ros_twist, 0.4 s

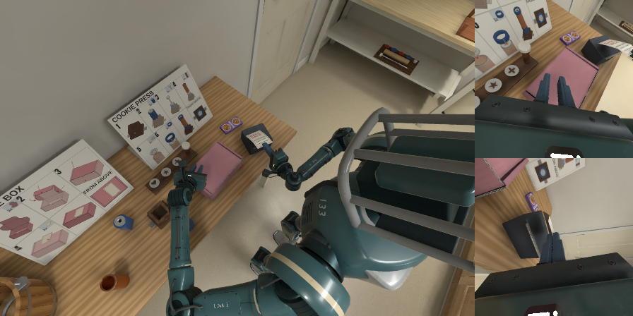R 415 -159 139, 93 -32 -19, 17 -6 98, 0. L 537 125 162, 43 -67 -60, -84 -55 1, 16. Base. Camera 191 314 1002, 28 -35 -89, -72 -69 5

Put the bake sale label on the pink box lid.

right_twist: {linear: {x: 0.078, y: 0.213, z: 0.014}, angular: {x: -0.01, y: -0.01, z: 0.48}}
right_gripper: {position: 0.000}
left_twist: {linear: {x: 0.000, y: 0.000, z: 0.000}, angular: {x: 0.00, y: 0.00, z: 0.00}}
left_gripper: {position: 0.016}
cmd_vel: {linear: {x: 0.000, y: 0.000}, angular: {z: 0.000}}
